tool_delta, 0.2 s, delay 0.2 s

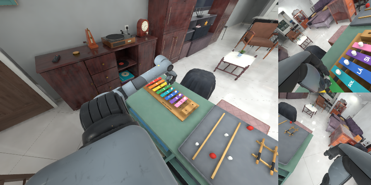R 488 211 -389, 0 100 0, 88 0 47, 96, tips 17 -13 122, 29 106 123, 6 107 125, -18 107 121. L 247 489 580, 0 100 -1, -95 -1 -32, 5, tips 17 -35 124, 24 -58 125, 6 -54 124, -14 -43 57. Base. Head 62 46. Camera 576, 0 72 70, 100 0 0

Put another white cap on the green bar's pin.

R500500500t500500500 L493503511500500500495t501493498i499506498m500501499r500500500
